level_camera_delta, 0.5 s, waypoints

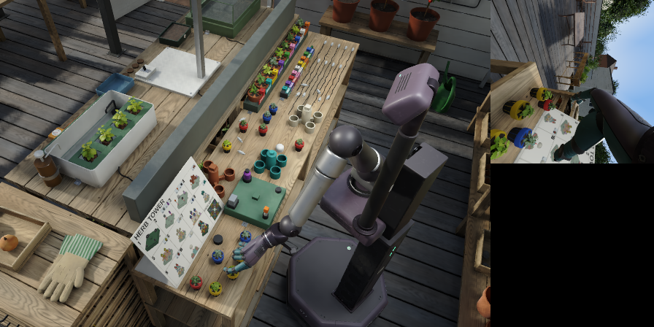R -4 1289 677, -74 61 29, -39 -3 -92, 96, tips 15 -12 123, 24 106 124, 6 106 126, -10 40 66, -21 39 59. Base. Camera 1461, 2 75 66, 100 -3 0

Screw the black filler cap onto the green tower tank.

R477527553488488467470t500518502i500482501m500481500r500500500l500500500 B500500500
